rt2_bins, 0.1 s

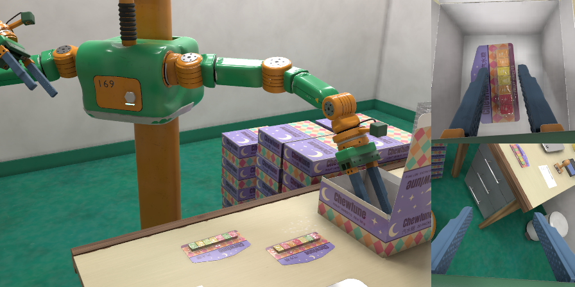R 308 -88 244, 18 76 -63, 89 14 43, 80. L 282 659 43, 38 44 -81, 76 -65 1, 39. Camera 1120 576 495, -89 -28 -37, -30 95 0

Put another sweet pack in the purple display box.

0 128 128 128 128 128 128 0 129 127 146 128 128 123 132
